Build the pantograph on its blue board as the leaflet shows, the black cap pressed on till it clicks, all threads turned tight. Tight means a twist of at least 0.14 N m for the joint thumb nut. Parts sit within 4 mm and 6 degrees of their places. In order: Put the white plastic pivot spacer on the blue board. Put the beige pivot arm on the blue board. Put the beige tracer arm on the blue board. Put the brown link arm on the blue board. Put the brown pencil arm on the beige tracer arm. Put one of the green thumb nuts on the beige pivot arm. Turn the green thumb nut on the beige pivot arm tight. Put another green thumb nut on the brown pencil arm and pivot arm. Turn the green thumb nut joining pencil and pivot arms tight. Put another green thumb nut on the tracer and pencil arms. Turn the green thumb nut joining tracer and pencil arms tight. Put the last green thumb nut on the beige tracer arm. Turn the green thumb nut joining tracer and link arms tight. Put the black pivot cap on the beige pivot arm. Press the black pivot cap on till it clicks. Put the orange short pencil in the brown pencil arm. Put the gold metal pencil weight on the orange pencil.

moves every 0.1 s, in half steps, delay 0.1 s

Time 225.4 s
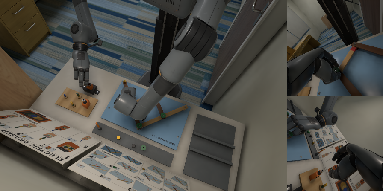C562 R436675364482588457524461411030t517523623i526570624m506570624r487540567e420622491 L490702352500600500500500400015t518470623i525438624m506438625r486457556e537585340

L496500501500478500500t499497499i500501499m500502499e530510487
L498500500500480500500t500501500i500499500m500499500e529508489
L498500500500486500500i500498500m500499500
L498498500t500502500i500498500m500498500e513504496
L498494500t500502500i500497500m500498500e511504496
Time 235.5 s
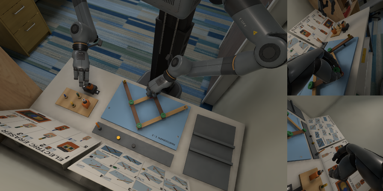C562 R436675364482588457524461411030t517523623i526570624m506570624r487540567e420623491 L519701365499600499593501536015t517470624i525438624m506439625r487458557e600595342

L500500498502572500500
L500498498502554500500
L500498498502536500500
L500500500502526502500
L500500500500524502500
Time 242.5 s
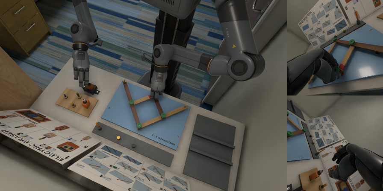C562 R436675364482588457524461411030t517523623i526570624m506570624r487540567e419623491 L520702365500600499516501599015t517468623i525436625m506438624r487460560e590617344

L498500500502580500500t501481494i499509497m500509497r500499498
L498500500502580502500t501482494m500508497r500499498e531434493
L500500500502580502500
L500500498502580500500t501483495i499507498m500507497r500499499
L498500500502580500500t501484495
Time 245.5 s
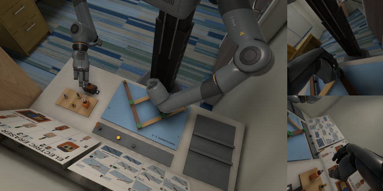C562 R436676364482588457524461411030t517523623i526570624m506570624r487540567e420623491 L520702364499600500502500400016t517469624i525435625m506438625r486457556e584598337

L500500502500572498500
L500500500500568498500t500488496m500505498
L500500500500542500500t500486496
Lt501484495i500507498m500506497
Lt500486496
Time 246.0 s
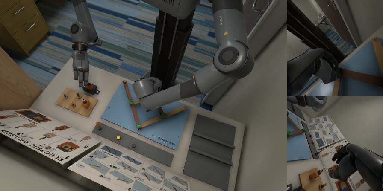C562 R435676364482588457524461411030t517523623i526570624m506570624r487540567e420623491 L519702364499600501451500413016t517469623i525435624m506438625r486457556e570599335

hold
Lm500506498
L500498502t500494498i500503499m500503499
L500498502500496500500t501500500i500499500m500499500
L500498502500492500500t500501500
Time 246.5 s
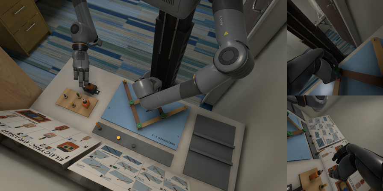C562 R436676364482588457524461411030t517523623i526570624m506570624r487540567e419623491 L519702365499600500452500412017t517470623i525435624m506438624r486457556e570599335

L500498502500488500500t500501500i500498500m500498500
L500494500500470500500t500501500i500498500m500498500
L500490500500448500500t500503500i500496500m500496500
L502492500500424500500t500505500m500495500r500502504
L502496502500404500500t500504500i500499500r500501505
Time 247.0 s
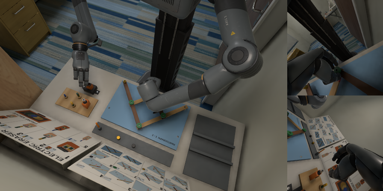C562 R435676364482588457524461411030t517523623i526570624m506570624r487540567e419623491 L519700365500600500481500402024t517473624i525431624m506433624r486457556e576599335

L502498502498392500500t500502500r500500506
L502500502498388500500r500501506
L500500500500388502500r500501505
L498500500500388502500i500499500
L498500500498392500500
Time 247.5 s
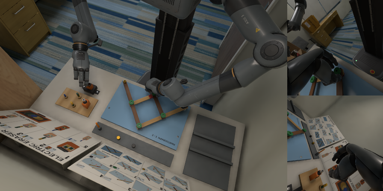C562 R436675364482588457524461411030t517523623i526570624m506570624r487540567e419623491 L520700364500600500573500432029t517476624i526431624m506431625r487460566e599595341

L496498503498398502500r500500501
L494496503501398504500e484466489
L496498499500394502500e487498494
L504504497498390498500e499538504
L506504501498388498500
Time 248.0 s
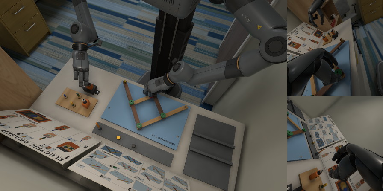C562 R435676364482588457524461411030t517523623i526570624m506570624r487540567e420622491 L519700364499600501597501523029t517476624i526430624m506430625r487460567e601589341

L504500501498388498500
L500500502498388498500e462586502
L498502502498390498500
L498506500498390498500e446596515
L500508502498388498500
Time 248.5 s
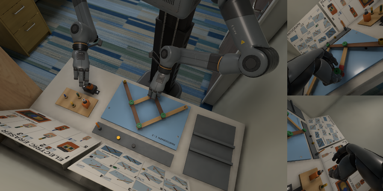C562 R436676364482588457524461411030t517523623i526570624m506570624r487540567e420622491 L519700364499600501529500596029t517476624i526430624m506430625r487460567e595609343

L498506502498388498500e451594535
L500504502499410496500
L498502502499454496500
L498502500500486498500
hold
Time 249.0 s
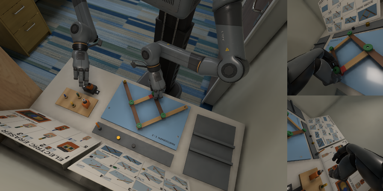C562 R436675364482588457524461411030t517523623i526570624m506570624r487540567e419622491 L520702365500600500458500591029t517476624i526430624m506430625r487460567e586628350

hold
L500500502498502500500t500494500i500504500m500505500
L502500500
L502500500500504500500t500495500i500504500m500505500
Lt500498500i500504500m500504500
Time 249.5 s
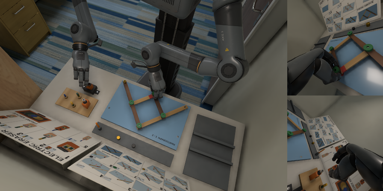C562 R436675364482588457524461411030t517523623i526570624m506570624r487540567e419623491 L520702364500600499458501591021t517472624i525434624m506435625r487460567e586628350

L500500500500506500500t500501500i500504500
L500500500500510500500t500498499i500499500m500501499
L500500500500520500500t501488497i500502499m500503498r500500499
L500500500500534502500t502480494i500506498m500507497r500500497e507472485
L500500500500552502500t502476492i499511497m500510496
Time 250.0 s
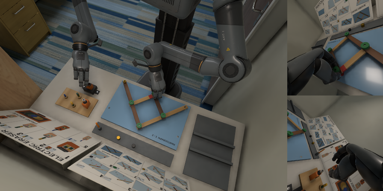C562 R436675364482588457524461411030t517523623i526570624m506570624r487540567e419623491 L520702365500600499470501595017t517469623i525435624m506437624r487460566e587627349

L500500500500566500500t502479493r500500497
L500500500500572500500i499511497m500510496r500500497e525442478
L500500500500574500500r500500497
L498500500502574500500r500500497
L498500500502574502500e531438489
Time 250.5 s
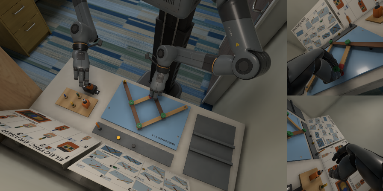C562 R436675364482588457524461411030t517523623i526570624m506570624r487540567e420622491 L520702365500600499532501595015t517468623i525436624m506438624r487459561e592613344

L500500500500576502500t501480493i499510497m500509497r500499497
L500500498500576502500
L500500498502574500500t501481493i499509497m500508497r500499498e522442496
L498500500502574500500t501482494r500499499
L498500500502574500500i499508497m500507497r500499499
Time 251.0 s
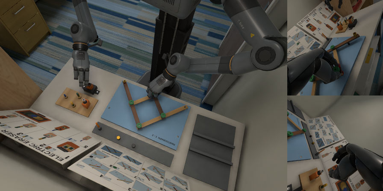C562 R436675364482588457524461411030t517523623i526570624m506570624r487540567e419622491 L520702365500600499585501552015t517469623i525436624m506438624r487458557e600598342

L498500498502572502500t501482494e506466499
L500500498502554502500
L500500498502536500500t501481494m500507497
L498500500502526500500t501480493i499509497m500508497
L498498500500524500500
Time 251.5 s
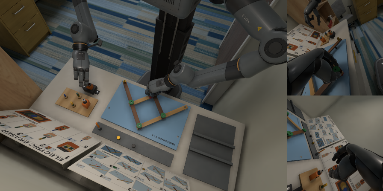C562 R436676364482588457524461411030t517523623i526570624m506570624r487540567e420622491 L520702365499600500600501504015t517469623i525436624m506438624r486457557e601591342

L498498500500524500500
L498500500502524500500
L500500500502524500500
L498500500500524500500
L500500500500524500500
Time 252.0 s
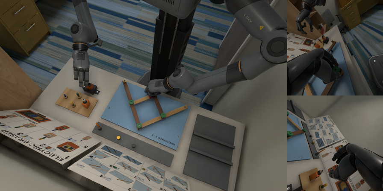C562 R436675364482588457524461411030t517523623i526570624m506570624r487540567e420622491 L520702365500600500598500481015t517469623i525436624m506438624r486457557e603591343

L500500500500524500500
L500500500500524500500
L498500500500528500500
L500500500502546500500
L500500500502564500500
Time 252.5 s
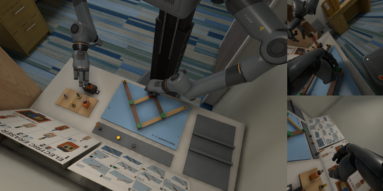C562 R436675364482588457524461411030t517523623i526570624m506570624r487540567e420622491 L520702364500600499590500457015t517468623i525436624m506438624r486457557e604593343

L500500500500572500500
L500500500500574500500
L498500500500574500500
L500500500500574500500
L500498500500574498500
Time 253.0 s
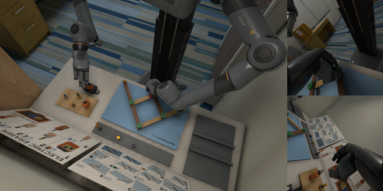C562 R436675364482588457524461411030t517523623i526570624m506570624r487540567e420622491 L520702364499600500543500410015t517468623i525436624m506438624r486457557e595598340

L500500500500574498500
L500500502500574498500
L500500502500572498500
L500500502500572498500
L500500500500568498500
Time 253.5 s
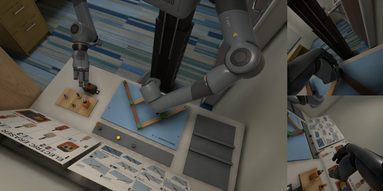C562 R435676364482588457524461411030t517523623i526570624m506570624r487540567e420622491 L520702364499600500475500403015t517468623i525436624m506438624r486457557e578600336

L502498500500544498500
L502498502500516500500
L502500502
hold
Lt501485495i499507498m500507497
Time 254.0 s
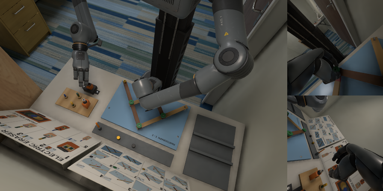C562 R436676364482588457524461411030t517523623i526570624m506570624r487540567e420622491 L519702364500600500450500413015t517469623i525436624m506438624r486457557e570600335

L502500502500498500500t500495498i500502499m500502499
L500500502500496500500t500501500i500499500m500499500
L500498502500492500500t500501500
L502496500500484500500t500501500i500498500m500498500
L502494500500464500500t500501500i500497500m500497500
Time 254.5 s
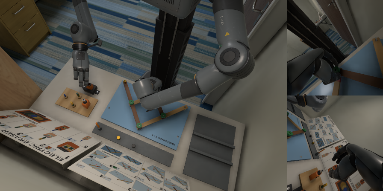C562 R436676364482588457524461411030t517523623i526570624m506570624r487540567e420622491 L520702365500600500454500411019t517472623i525435624m506437624r486457557e571600335

L500490502500442500500t500503500i500496500m500496500
L500492502500416500500i500499500
L502496502500398500500i500501500
L502498500500390500500m500499500
L500500500498386502500t500501500i500500501m500498500r500501505
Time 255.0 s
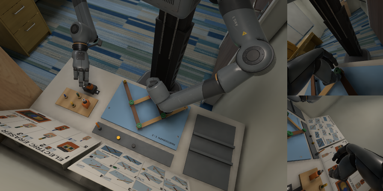C562 R436676364482588457524461411030t517523623i526570624m506570624r487540567e420622491 L520700365501600500523500403025t516474623i525432624m506432624r486457557e586599337

L498500500498386502500i500499501
L500500502500390502500i500498500r500501505
L500500500500398500500i500499500r500501505
L496498503500408502500t500501500i500499500r500501505
L492496501499408504500e470462481
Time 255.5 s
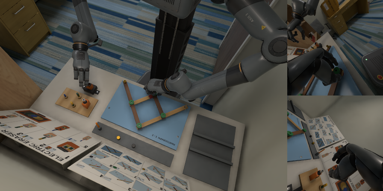C562 R436675364482588457524461411030t517523623i526570624m506570624r487540567e420622491 L520700365501600500594500467028t516475623i526431624m506431624r487459564e604593344

L494498501498398502500e480490487
L504502497499390496500
L506502501499390496500
L506502501498390498500
L502502502498388498500e466586504
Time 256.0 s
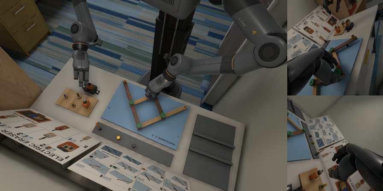C562 R436675364482588457524461411030t517523623i526570624m506570624r487540567e419623491 L519700364499600501580500560029t516476623i526431625m506431624r487460567e600594341

L498504500498388498500
L498506500498388498500e448596515
L498508502498388498500
L498506502498388498500e453594534
L501506504500408498500
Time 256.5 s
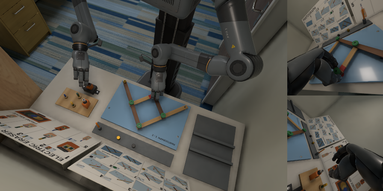C562 R435676364482588457524461411030t517523623i526570624m506570624r487540567e419622491 L520701364499600500488500599029t516476623i526431625m506431624r487460567e589617345

L498504502500454498500
L498502500500488498500
L500500500
hold
Lt501495500i500505500m500505500
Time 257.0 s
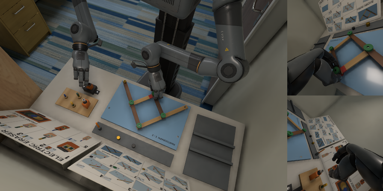C562 R436675364482588457524461411030t517523623i526570624m506570624r487540567e419622491 L520702364500600500458500591029t516476623i526431625m506431624r487460567e585627349

L500500500500502500500
Lt500495500i500505500m500505500
L500500500500504500500t500496500i500504500m500504500
L500500500500504500500t500498499i500502499m500501499
L500500500500506500500t501489497i500505498m500504498r500500498
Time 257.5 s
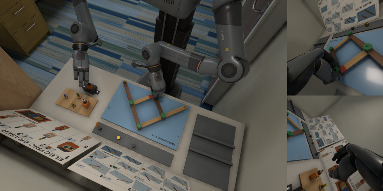C562 R436675364482588457524461411030t517523623i526570624m506570624r487540567e419622491 L520702365500600500460500592019t517472624i525436625m506437625r487460567e585627349

L500500500500514500500t502480494i499509497m500508497r500500497
L500500500500526500500t502479493i499511497m500509497r500500497
L500500500500542500500t502479493i499512497m500509497r500500497e507468483
L500500500500560500500i499513496m500510496r500500497
L500500500500574502500r500500497e524440476
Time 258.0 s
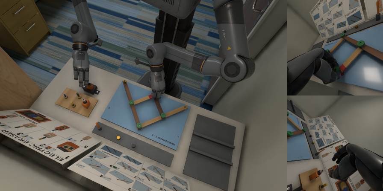C562 R436675364482588457524461411030t517523623i526570624m506570624r487540567e419622491 L520702365500600499485501599015t517469623i525436625m506438624r487460562e587623347

L500500500500580502500m500509496r500500497
L500500500500580500500
L500500500502580500500t502480493i499512496r500499497e532432486
L500500500502580500500
L500500500502580502500t502481494i499511497m500508497e528436495
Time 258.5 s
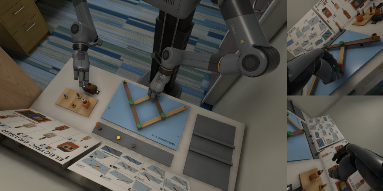C562 R436675364482588457524461411030t517523623i526570624m506570624r487540567e419623491 L520702365500600499556501583015t517469623i525437624m506439624r487459558e594607342

L500500500502580502500m500507497r500499499e531446503
L500500500502578500500
L500500500502578500500t502482494r500499499
L500500500502580502500t502483495i499510497m500506498
L500500498502570502500t502484495
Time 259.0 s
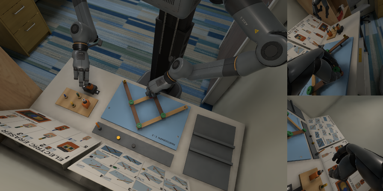C562 R436675364482588457524461411030t517523623i526570624m506570624r487540567e420622491 L520702365500600499597500523015t517469623i525437625m506439624r486457556e601593342

L500500498502548500500
L500500500500500500500t501485495i499509497
hold
hold
hold
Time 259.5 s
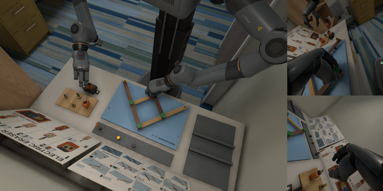C562 R436675364482588457524461411030t517523623i526570624m506570624r487540567e420622491 L520702365499600499600501503016t516470623i525437625m506438624r486457556e602591342

hold
L500500500500502500500t503484495
L500500500500510500500t503482494i499510497m500507497
L498500498502522500500t503481494
L498500500502536500500
L500500500500548500500i499511497
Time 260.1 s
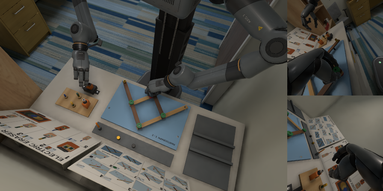C562 R436675364482588457524461411030t517523623i526570624m506570624r487540567e420622491 L520702365499600499600501495015t517470623i525437625m506439624r486457556e602591342

L500500500500560500500
L500498500500566498500i499511496
L500500500500568500500
L500500500502570500500
L500500500502568500500
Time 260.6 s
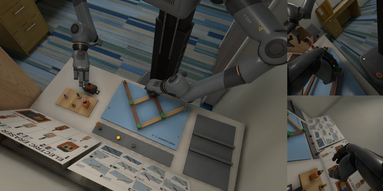C562 R436675364482588457524461411030t517523623i526570624m506570624r487540567e420622491 L520702365499600499582500443015t518470623i525437624m506439624r486457556e602595342

L500498500500568500500
L500498500500570500500t501480493
L500500500500570498500
L500500500500568498500
L500500500500568498500
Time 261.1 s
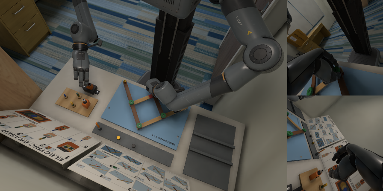C562 R436675364482588457524461411030t517523623i526570624m506570624r487540567e420622491 L520702364499600499531500405015t517469623i525437624m506439624r486457556e590598338

L500500500500568500500
L500500500500568500500
L500498500500568498500
L500498500500564498500
L500500502500540498500
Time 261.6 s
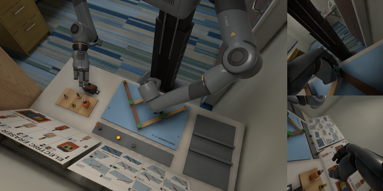C562 R436675364482588457524461411030t517523623i526570624m506570624r487540567e420622491 L520702364499600500467500405015t517469623i525436624m506439624r486457556e574600335

hold
hold
hold
L502498500500498500500t501490497i500506498m500504498
L500498502500496500500t501500500i500499500m500501500
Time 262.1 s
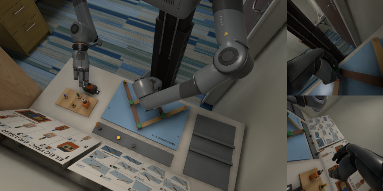C562 R436675364482588457524461411030t517523623i526570624m506570624r487540567e420622491 L519702365500600500451500413015t517469623i525437624m506439624r486457556e570600335

L500498502500492500500t500501500m500499500
L500496502500484500500t500501500i500498500m500498500
L502492500500464500500t500501500i500498500m500497500
L502490500500442502500t500501500i500497500m500497500e549488502
L502494502500416502500t500503500i500497500m500497500
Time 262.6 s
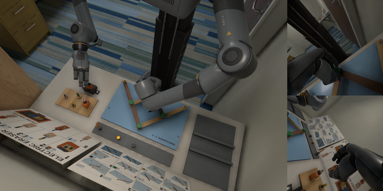C562 R435676364482588457524461411030t517523623i526570624m506570624r487540567e420622491 L519701365500600500465500406021t517473623i525434624m506436624r486457556e573599335

L500496502498394500500
L502498502500384500500m500497500r500501503
L500498500500384502500r500502506
L500500500500384502500i500499500m500498500r500502507
L500500500498386500500r500501506
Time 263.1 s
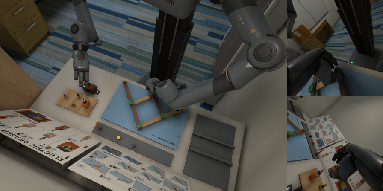C562 R436675364482588457524461411030t517523623i526570624m506570624r487540567e420622491 L520700365500600500555500417027t517475623i526431624m506432624r487459559e596596340

L498500500498390500500r500500504
L494498501501396504500t500501500r500500503e495468495
L494498501501394504500e486486492
L500500500498388500500e498520500
L504502499497386496500
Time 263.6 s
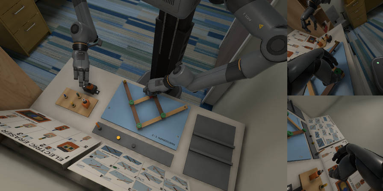C562 R436676364482588457524461411030t517523623i526570624m506570624r487540567e419622491 L519700365499600501600501503029t517476623i526430624m506431624r487460566e601589341

L504502501498384498500
L502504500498384498500
L502506500498384498500e459594507
L500508500498384498500
L498508500498386498500e448600525
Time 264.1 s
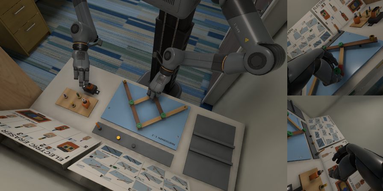C562 R436675364482588457524461411030t517523623i526570624m506570624r487540567e419622491 L520701364499600501544500590029t517476623i526430624m506431624r487460566e596608343

L501504504497420496500e461570521
L501500504497466496500
hold
hold
L500502498t500499500
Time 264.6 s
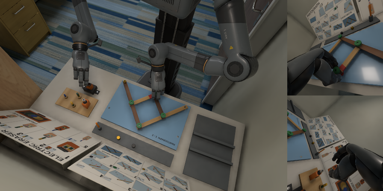C562 R436675364482588457524461411030t517523623i526570624m506570624r487540567e420622491 L520702365500600500488500599029t517476623i526430624m506431624r487460566e589622347

L500502498500502500500t500496500i500504500m500504500
L500500500500504500500
Lt500496500i500504500m500504500
L500500500500504500500t500497500i500504500m500504500
L500500500500506502500t500497500i500504500m500504500
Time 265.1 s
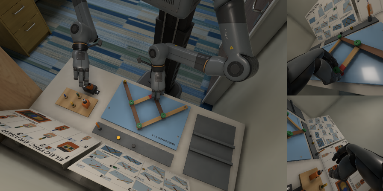C562 R436675364482588457524461411030t517523623i526570624m506570624r487540567e420622491 L520702365500600500490500599021t517472623i525434624m506435624r487460566e589622347

L500500500498514502500t499500500i500499500m500499500
L500500500500526500500t501489497i500504498m500504498r500500499
L500500500500546500500t502478493i499510497m500509496r500500497
L500500500500564500500t503471488i499514495m500514494e523446482
L500500500500574500500t503473489r500500497
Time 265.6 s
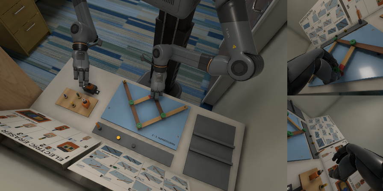C562 R436675364482588457524461411030t517523623i526570624m506570624r487540567e420622491 L520702364500600499511501599016t517469623i525437624m506436624r487460565e592617345

L500500500500576500500t503473489i499514495m500515494r500500497
L500500500502574502500r500500497e529436491
L500500500502574502500r500500497
L500498500502574500500i499513496r500500497
L498498498500576500500e518448497
